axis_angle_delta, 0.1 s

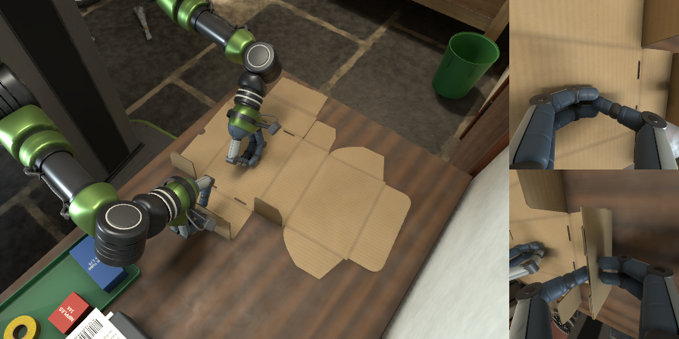R 542 -158 53, 6 39 -92, 3 -92 -39, 9, tips 0 -11 127, 12 14 130, -12 15 129. L 545 3 8, 26 -36 -90, -10 -93 34, 0, tips 0 7 127, 12 -3 130, -12 -1 126. Base. Camera 799 -376 745, -27 44 -86, 85 53 1

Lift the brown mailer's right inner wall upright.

right position: 0.1 0.0 -0.1; rotation: 0.30 0.92 0.24 0.1; gripper: 0.0; thumb: 0.0 0.3 -0.1; index: 0.0 -0.4 -0.1; middle: 0.0 -0.3 0.0
left position: -0.2 -0.2 -1.2; rotation: -0.99 0.01 -0.12 1.1; thumb: 0.0 0.0 0.0; index: 0.0 0.0 0.0; middle: 0.0 -0.6 0.6
base: 0.0 0.0 0.0
